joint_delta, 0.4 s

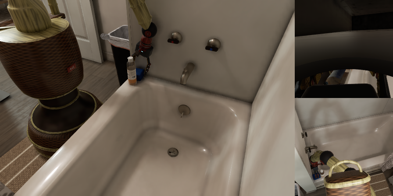R joints -32 39 50 68 19 38 -74, 426 317 473, -31 5 -95, 95 0 -31, 89. Torso joints 37. Camera 961 -599 1138, -35 67 -66, 89 45 -2

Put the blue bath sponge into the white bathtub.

R494538506479514485491460
